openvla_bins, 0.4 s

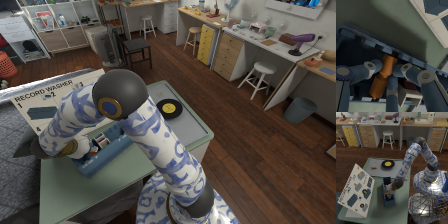R -353 159 661, -3 25 97, 71 -68 19, 13, tips 0 -26 147, 7 5 145, -8 5 145. Base. Camera 705, 0 -66 -75

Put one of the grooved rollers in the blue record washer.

128 133 134 128 128 128 0 128 128 128 128 128 128 128 128 128 128 128 128
